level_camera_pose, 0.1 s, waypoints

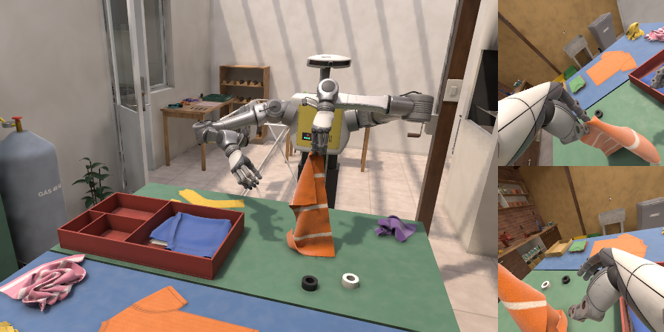R 42 518 1277, 74 64 -22, -29 0 -96, 59, tips 12 13 134, 25 89 136, 7 89 135, -12 90 131. L 255 382 1222, 2 100 -1, 29 0 96, 0, tips 17 -38 134, 25 -54 136, 2 -52 135, -11 -50 131. Base. Camera 1595, 1 34 94, 100 -2 0
R510629569574564478471500404059t500500500i500500500m500500500r500500500 L564595555502600499529500596000t500500500i500500500m500500500r500500500 B500500500

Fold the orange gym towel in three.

R511627569578557476471500404064t500498500i500501500m500502500r500501500 L564589556500600499529501596000t504467484i494521490m503511494r500498501
